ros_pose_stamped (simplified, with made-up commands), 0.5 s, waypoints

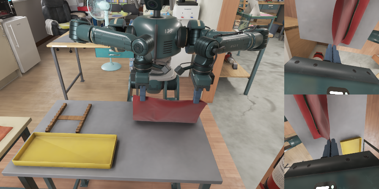R 481 -43 201, 1 0 -100, 100 1 1, 2. L 479 165 199, 0 1 -100, -100 0 0, 2. Base. Camera 1064 -5 595, -84 -6 -55, -7 100 0
right_pose: {position: {x: 0.4811, y: -0.0428, z: 0.2012}, orientation: {x: 0.705, y: 0.710, z: 0.002, w: 0.002}}
right_gripper: {position: 0.0017}
left_pose: {position: {x: 0.4786, y: 0.1653, z: 0.1993}, orientation: {x: -0.708, y: 0.706, z: 0.003, w: 0.004}}
left_gripper: {position: 0.0018}
base: {forward: 0.0000, left: 0.0000, turn_left: 0.000}

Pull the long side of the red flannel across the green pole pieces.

right_pose: {position: {x: 0.3429, y: -0.0436, z: 0.2153}, orientation: {x: 0.704, y: 0.710, z: -0.010, w: -0.012}}
right_gripper: {position: 0.0000}
left_pose: {position: {x: 0.3417, y: 0.1638, z: 0.2129}, orientation: {x: -0.708, y: 0.706, z: 0.013, w: -0.006}}
left_gripper: {position: 0.0000}
base: {forward: -0.0001, left: -0.0001, turn_left: 0.000}
